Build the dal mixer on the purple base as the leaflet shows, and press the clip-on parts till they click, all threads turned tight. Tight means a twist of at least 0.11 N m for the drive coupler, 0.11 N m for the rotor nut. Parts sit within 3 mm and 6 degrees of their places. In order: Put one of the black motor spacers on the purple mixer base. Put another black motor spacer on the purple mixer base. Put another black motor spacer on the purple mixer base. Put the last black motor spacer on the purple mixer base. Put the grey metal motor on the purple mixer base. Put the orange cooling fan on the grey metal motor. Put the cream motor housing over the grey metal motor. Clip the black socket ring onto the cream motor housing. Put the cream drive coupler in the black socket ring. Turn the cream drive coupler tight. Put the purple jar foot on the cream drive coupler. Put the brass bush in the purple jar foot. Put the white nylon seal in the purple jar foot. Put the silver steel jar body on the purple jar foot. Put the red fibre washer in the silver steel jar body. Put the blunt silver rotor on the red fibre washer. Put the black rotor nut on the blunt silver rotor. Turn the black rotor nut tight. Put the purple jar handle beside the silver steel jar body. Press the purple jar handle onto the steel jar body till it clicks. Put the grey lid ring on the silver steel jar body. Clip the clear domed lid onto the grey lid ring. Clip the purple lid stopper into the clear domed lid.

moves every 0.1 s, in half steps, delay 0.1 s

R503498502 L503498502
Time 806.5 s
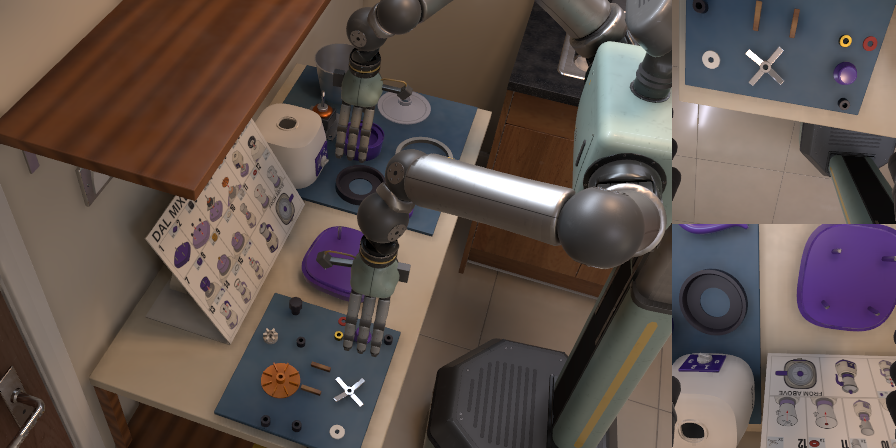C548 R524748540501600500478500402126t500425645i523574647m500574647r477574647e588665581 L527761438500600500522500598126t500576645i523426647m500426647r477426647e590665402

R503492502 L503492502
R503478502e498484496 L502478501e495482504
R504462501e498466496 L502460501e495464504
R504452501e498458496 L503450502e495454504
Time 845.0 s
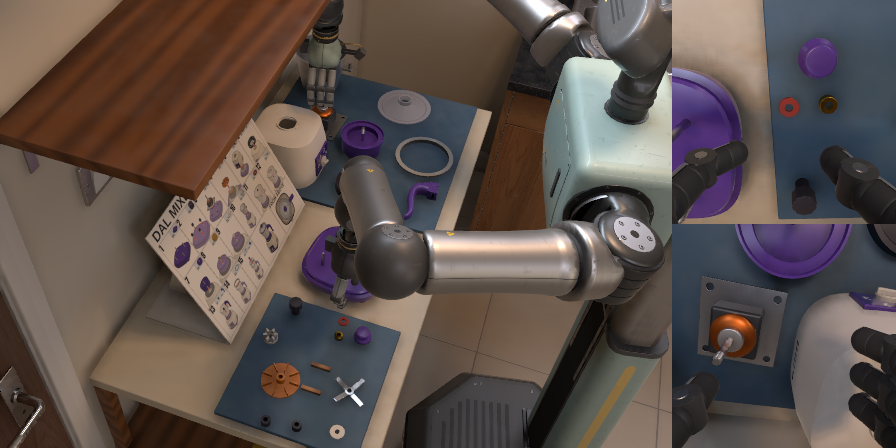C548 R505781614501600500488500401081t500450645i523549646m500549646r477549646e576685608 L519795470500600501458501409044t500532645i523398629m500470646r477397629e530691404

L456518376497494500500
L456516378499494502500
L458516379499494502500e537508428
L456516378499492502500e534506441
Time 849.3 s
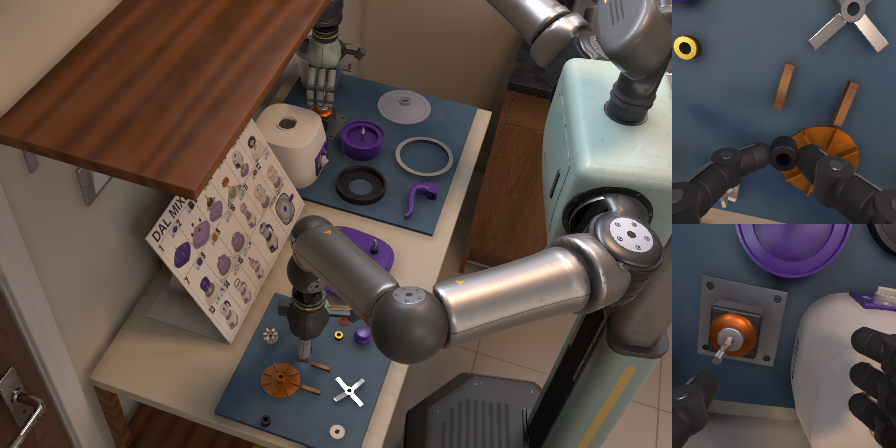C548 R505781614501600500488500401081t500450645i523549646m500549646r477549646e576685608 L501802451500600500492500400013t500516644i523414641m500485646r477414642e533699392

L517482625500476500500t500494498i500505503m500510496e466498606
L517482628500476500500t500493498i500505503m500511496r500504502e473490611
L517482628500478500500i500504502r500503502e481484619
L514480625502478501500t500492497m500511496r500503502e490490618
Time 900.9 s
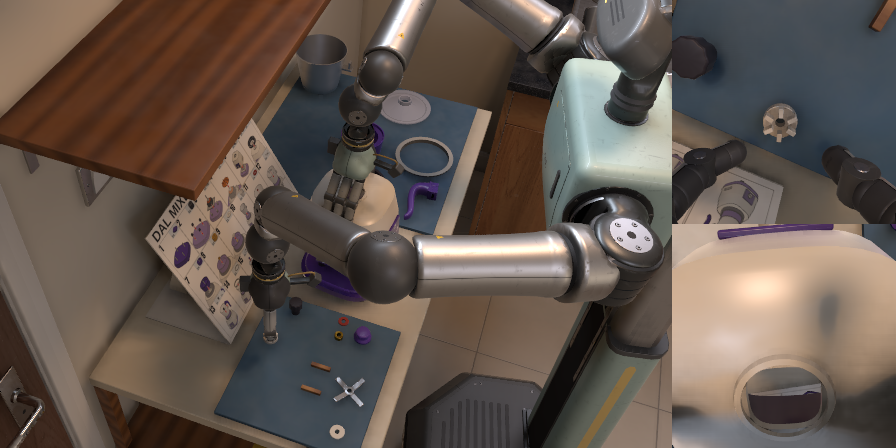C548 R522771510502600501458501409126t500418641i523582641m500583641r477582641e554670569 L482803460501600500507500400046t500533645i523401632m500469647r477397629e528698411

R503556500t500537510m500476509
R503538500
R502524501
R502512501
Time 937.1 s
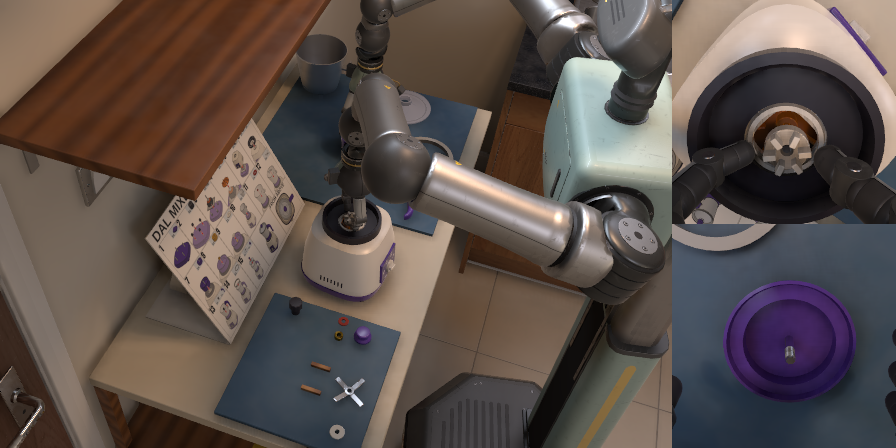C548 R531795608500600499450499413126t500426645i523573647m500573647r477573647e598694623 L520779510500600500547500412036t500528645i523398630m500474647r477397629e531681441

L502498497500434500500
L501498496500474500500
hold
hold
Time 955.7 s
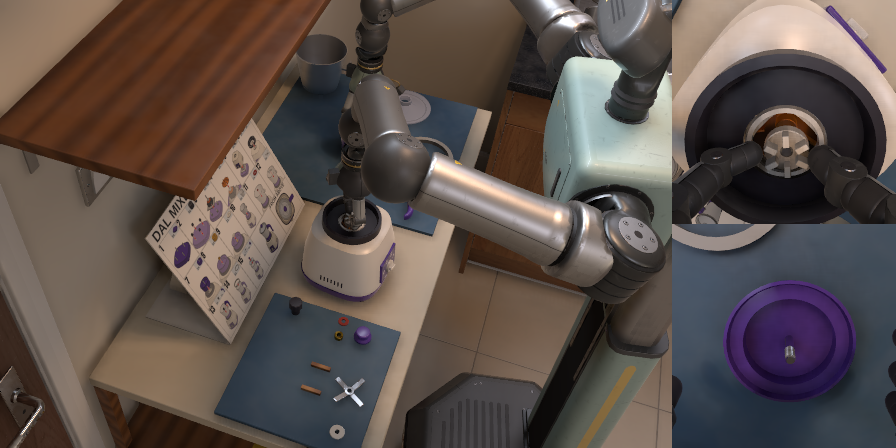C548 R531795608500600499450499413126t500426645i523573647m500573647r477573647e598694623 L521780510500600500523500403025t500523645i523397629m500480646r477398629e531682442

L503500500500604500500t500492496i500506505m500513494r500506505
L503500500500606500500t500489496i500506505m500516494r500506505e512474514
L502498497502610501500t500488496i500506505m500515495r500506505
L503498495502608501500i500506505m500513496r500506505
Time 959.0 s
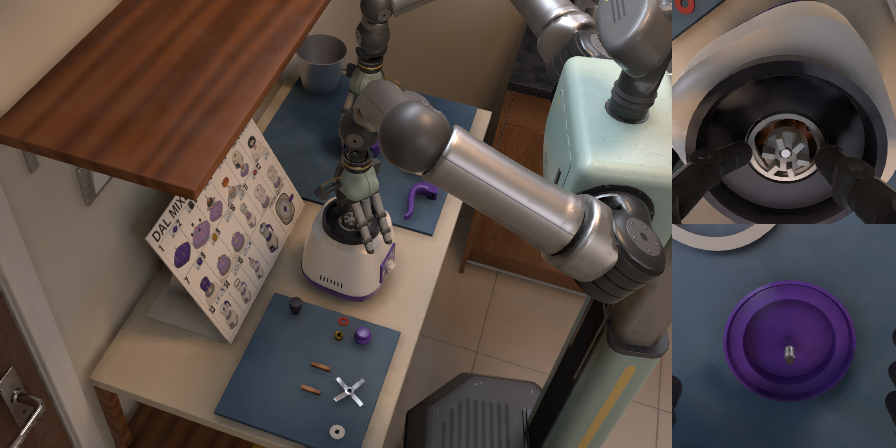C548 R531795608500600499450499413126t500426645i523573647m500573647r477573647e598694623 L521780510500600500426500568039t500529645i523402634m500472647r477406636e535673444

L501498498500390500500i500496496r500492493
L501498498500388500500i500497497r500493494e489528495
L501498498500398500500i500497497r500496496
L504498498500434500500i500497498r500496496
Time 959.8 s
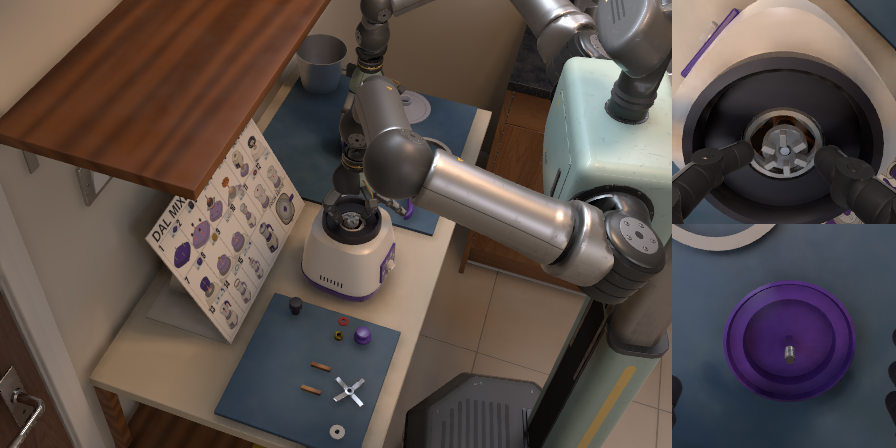C548 R531795608500600499450499413126t500426645i523573647m500573647r477573647e598694623 L521780510500600500404500473037t500528645i523398630m500474646r477397629e532680442

Lt500495500m500505500
L502498497500502500500t500492500m500508500
Lt500490500m500510500
L501498498500510500500t500496499i500501501m500506498r500501501
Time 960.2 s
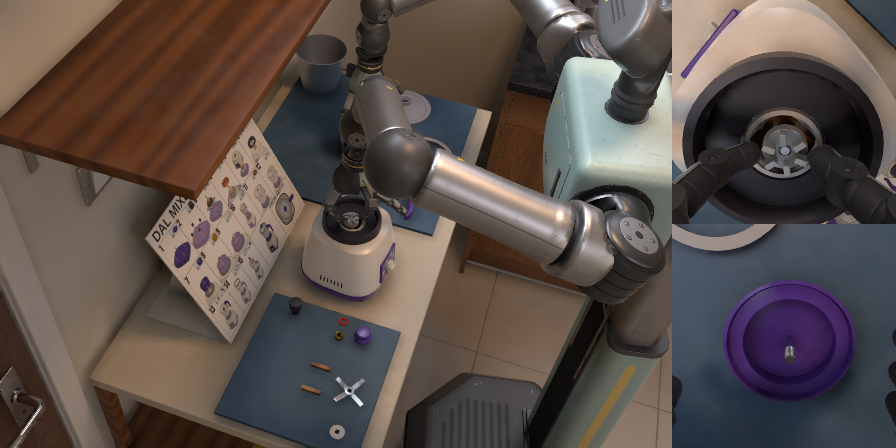C548 R531795608500600499450499413126t500426645i523573647m500573647r477573647e598694623 L521780510500600500403500474025t500523645i523397629m500480647r477397629e532680442

L502500497500542500500t500491497i500505505m500513495r500506505
L504500498500576500500t500486494i500506505m500522490
L502500497502594501500t500485494i500506505m500522490r500506505e512474511
L502498497502598501500t500484494i500506505m500521491r500506505
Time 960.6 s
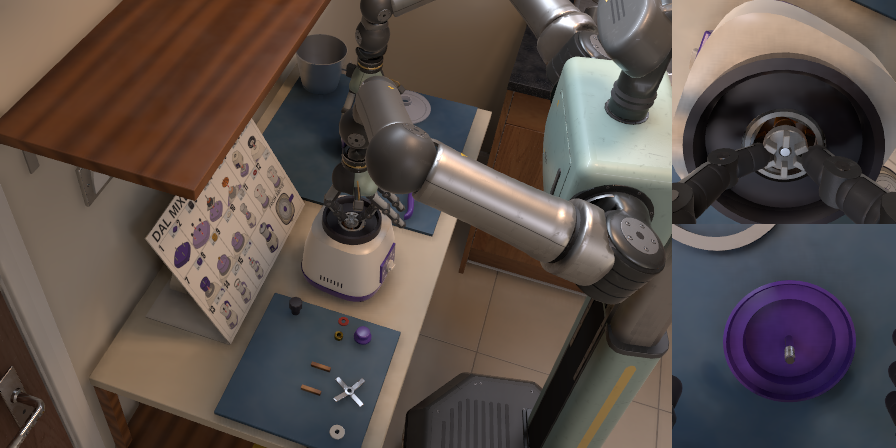C548 R531795608500600499450499413126t500426645i523573647m500573647r477573647e598694623 L521780510500600500402500522018t500520644i523403634m500484645r477403633e534676443

L502498497500598500500i500506505r500506505
L501498498500596500500i500507505r500507505
L501498498502572501500r500507504
L502498497502546501500r500504503
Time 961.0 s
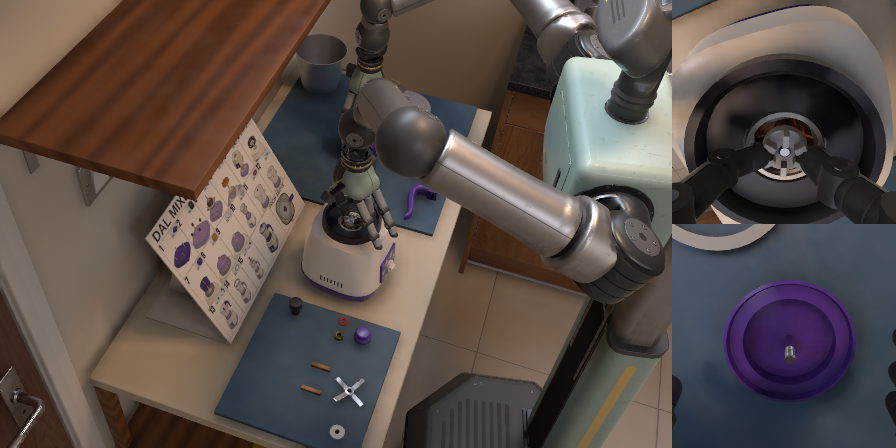C548 R531795608500600499450499413126t500426645i523573647m500573647r477573647e598694623 L521780510501600500436500577017t500519644i523410639m500484645r477411640e536671445

L502500497502532501500i500504502r500505503
L502500497502532501500
L502500497500530500500i500505503r500502501
L502500497499530502500i500505503r500502501
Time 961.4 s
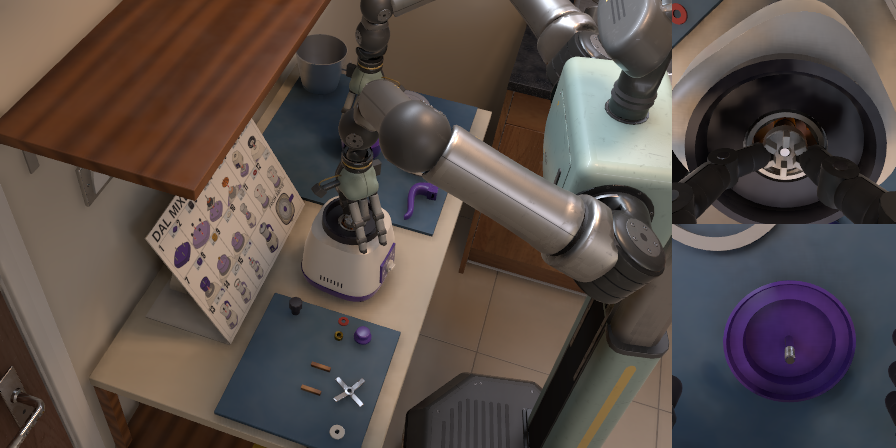C548 R531795608500600499450499413126t500426645i523573647m500573647r477573647e598694623 L521780510500600500454500589017t500519644i523414641m500484645r477415642e537670445

L502500497502532501500e509488511
L502500497502532501500
L502500497502530501500
L502500497502530501500r500502501
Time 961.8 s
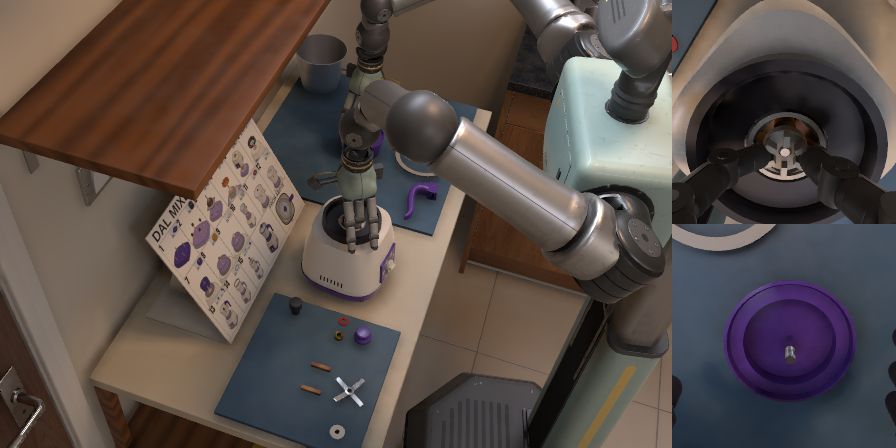C548 R531795608500600499450499413126t500426645i523573647m500573647r477573647e598694623 L521780510500600500479500598017t500519644i523418644m500484645r477416643e539666447

L502500497500532500500
L502500497500532500500
L501500498502530501500
L502500497502530501500
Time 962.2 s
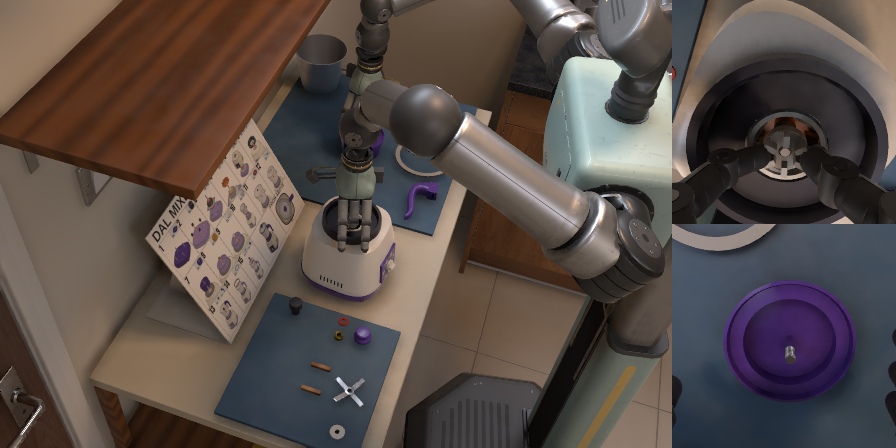C548 R531795608500600499450499413126t500426645i523573647m500573647r477573647e598694623 L520780510500600500502500600017t500519644i523418644m500484645r477418643e540665449

L502500497502532501500
L501500498501530498500
L502500497501522498500
L502500497502516501500
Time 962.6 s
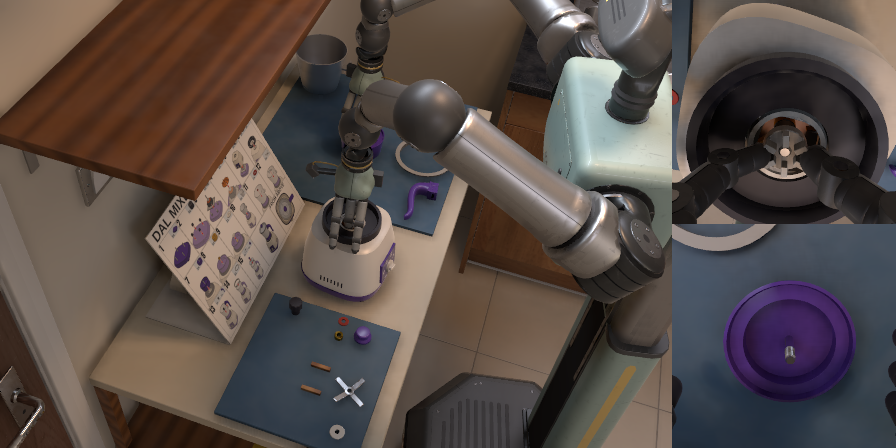C548 R531795608500600499450499413126t500426645i523573647m500573647r477573647e598694623 L520780510500600500523500597017t500519644i523418644m500484645r477418644e541664449

L502498497500496500500
hold
hold
hold
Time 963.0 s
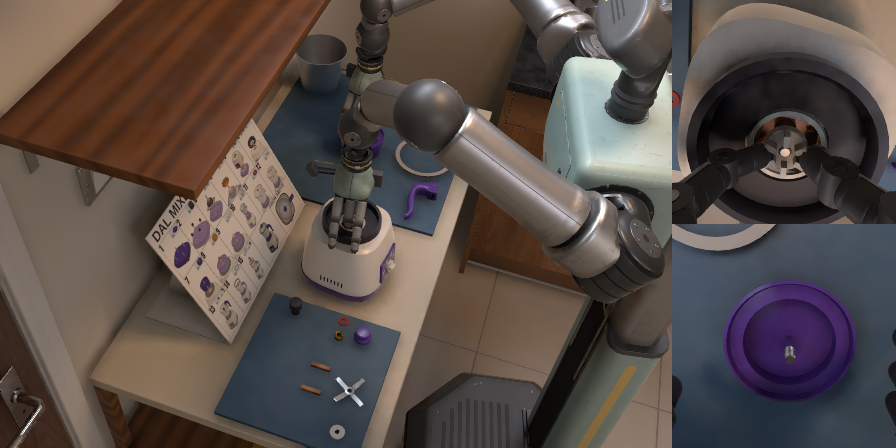C548 R531795608500600499450499413126t500426645i523573647m500573647r477573647e598694623 L520780510500600499521501598017t500519644i523418644m500484645r477418644e541664450

hold
L501498498502508501500
L501498498502514501500
L501498498502510501500
hold
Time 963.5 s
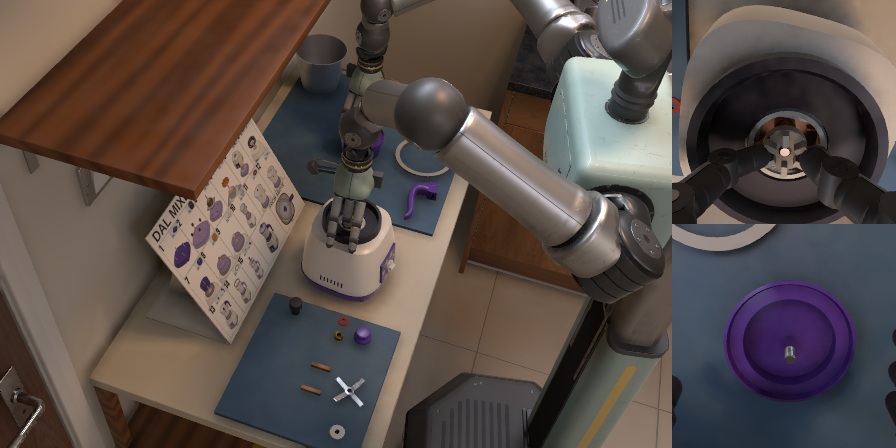C548 R531795608500600499450499413126t500426645i523573647m500573647r477573647e598694623 L520780510500600500528500596017t500519644i523418644m500484645r477418644e542663450

hold
Lt500493497m500511496
Lt500501500m500501500
Lm500499500
hold
Lt500501500m500499500
Lm500499500
Lt500505500i500499499m500495500r500499499
Lt500511500i500489493m500488500r500490494
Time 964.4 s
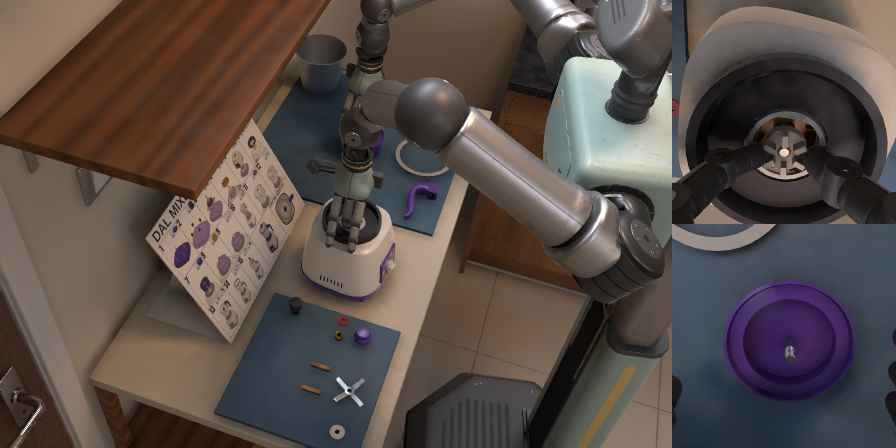C548 R531795608500600499450499413126t500426645i523573647m500573647r477573647e598694623 L520780510500600500528500596022t500521644i523418644m500482645r477418644e542663450

Lt500511501i500484490m500486501r500487492
Lt500507501i500485489m500492501r500487491
Li500489492r500490493
Li500493494m500501500r500492493
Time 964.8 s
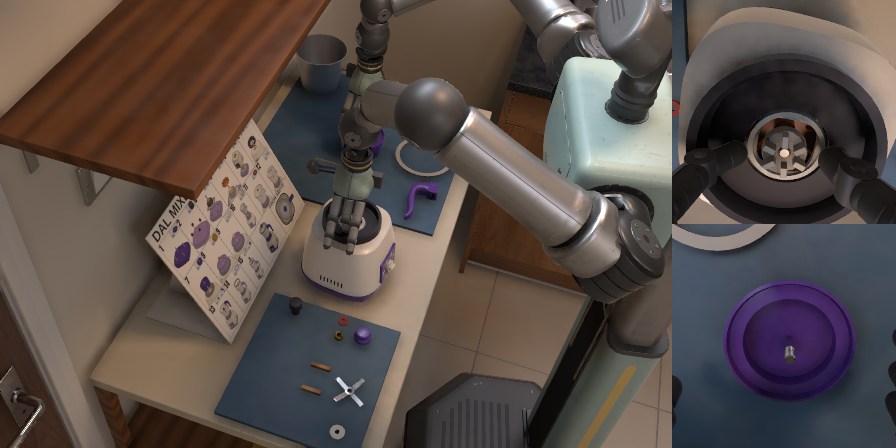C548 R531795608500600499450499413126t500426645i523573647m500573647r477573647e598694623 L520780510500600500528500596044t500531645i523404634m500469646r477405635e542663450

Lm500501500r500494495
R498496496 L502498497
L502490497i500499499
L502478497
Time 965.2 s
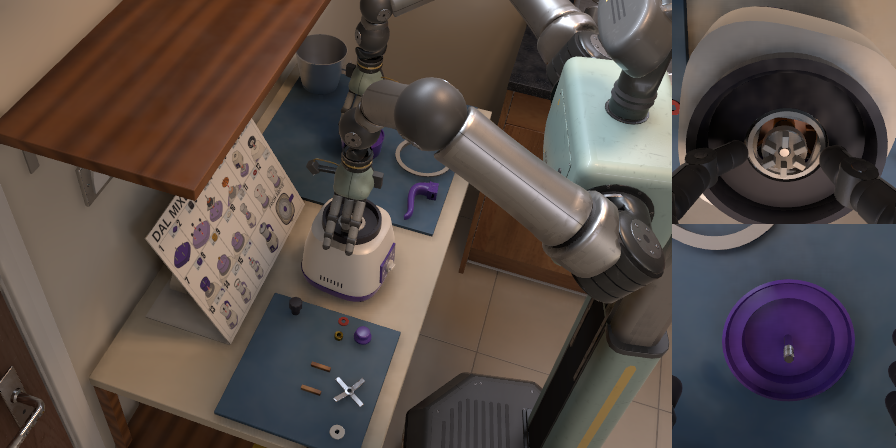C548 R531795607500600499450499413126t500426645i523573647m500573647r477573647e597694622 L520779510500600500528500596044t500532645i523398630m500470646r477398629e542663449

R502498497 L501458488500496500500
L501436471500486500500
L500446438500468500500
L497486397500448500500
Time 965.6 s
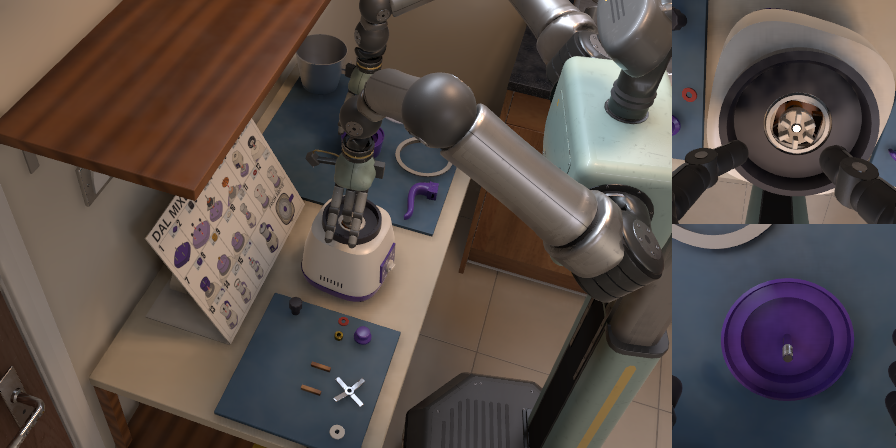C548 R531795608500600499450499413126t500426645i523573647m500573647r477573647e597694622 L520769506499600500521500598044t500532645i523398629m500470646r477398629e544658445

L494524373501438498500e480510397
L493546375501436498500e477526401
L494564388500442500500e467558405
L497588404500450500500e456594410
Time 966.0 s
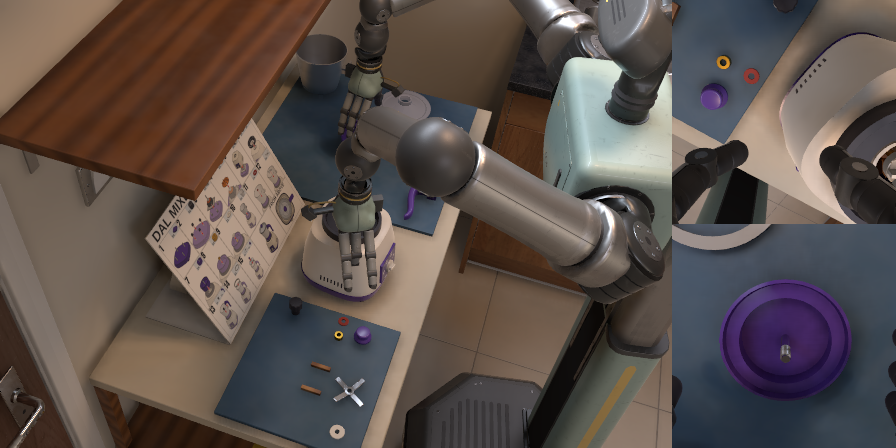C548 R531795607500600499450499413126t500426645i523573647m500573647r477573647e597694622 L519775481500600501475499597044t500532645i523398629m500470646r477398629e540659423

L496602419500456500500e462600429
L497602424500460500500e474600437
L499584436500466500500e485584445
L500558451499476502500e492560463
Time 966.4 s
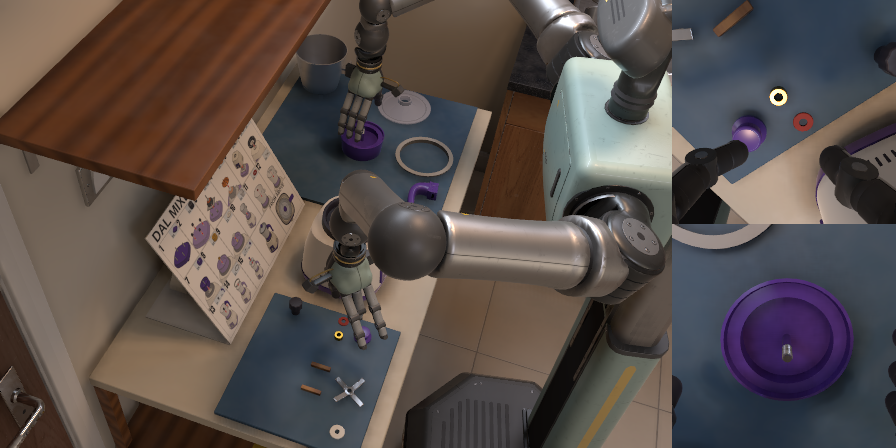C548 R531795607500600499450499413126t500426645i523573647m500573647r477573647e598694622 L518799462501600501443500582044t500532645i523398629m500470646r477398629e532683402

L500530473499488502500e496540482
L501510491e497518493
L501500498
hold
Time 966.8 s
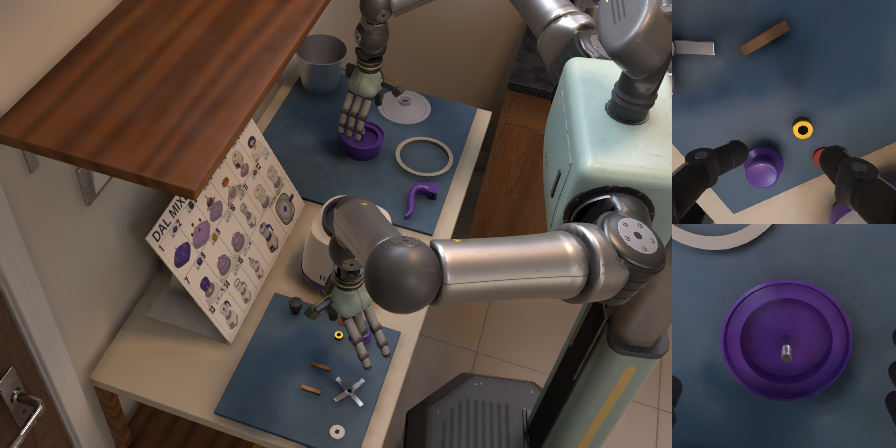C548 R531795607500600499450499413126t500426645i523573647m500573647r477573647e597694622 L518803458500600500439500579044t500532645i523398629m500470646r477398629e532688399

hold
R501508496t500504500i500497500m500497500r500496500
R502522494502500501500t500505500i500496500m500495500r500495500e490514497
R502540494t500505500i500496500r500495500e487526498
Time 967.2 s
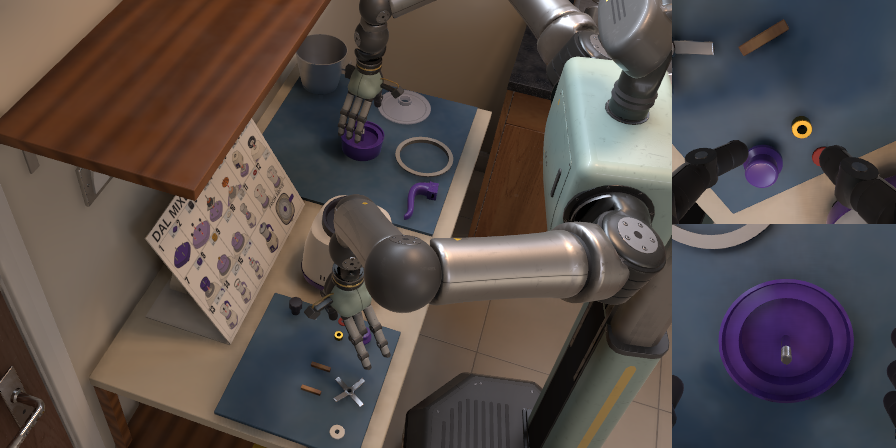C548 R531797607500600499450499413125t500428645i523571647m500571647r477570647e597694622 L518803458500600500439500579044t500532645i523398629m500470646r477398629e532688399

R501552496t500504500i500496500m500496500r500495500e481536496
R500554497t500503500m500496500r500496500e482536494
R501548498t500503500i500497500e483528496
R502528497t500502501i500499500m500499500e489518495
